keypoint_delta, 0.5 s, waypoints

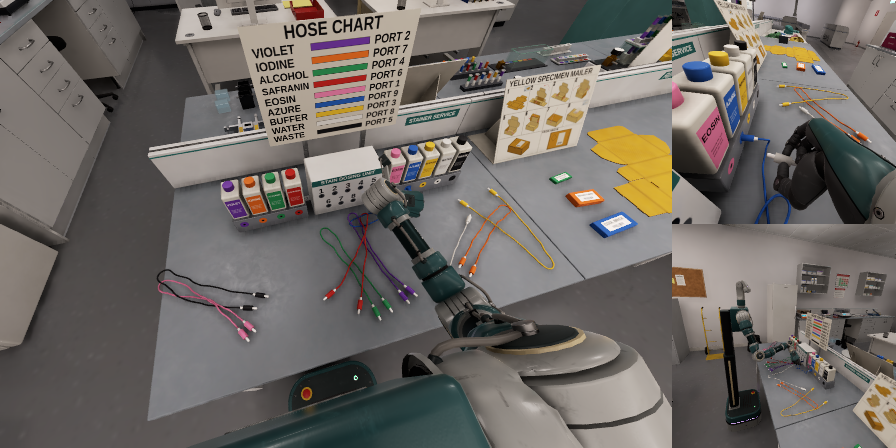R 221 617 494, 4 88 48, 100 -5 -1, 1, tips 17 34 106, 19 57 107, 6 45 63, -10 43 56, -22 42 50. Base. Head -15 56. Camera 1513, 0 83 56, 100 0 0

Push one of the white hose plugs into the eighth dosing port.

R374527473486498499476497508t501507497i501494497m500501499r500500500l500500500 B500500500
